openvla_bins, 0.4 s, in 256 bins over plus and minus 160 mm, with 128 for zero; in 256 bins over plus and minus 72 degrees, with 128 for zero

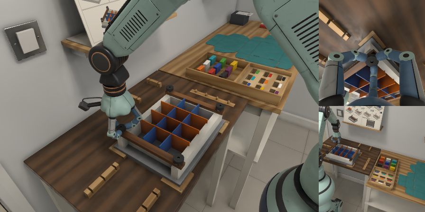R -115 76 680, 2 79 62, 29 -60 75, 21, tips 0 -19 131, 18 7 131, -11 13 131. Base. Camera 554, -2 -79 -61

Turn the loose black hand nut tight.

128 128 128 128 136 135 12 128 128 128 127 129 128 127 127 129 128 128 128
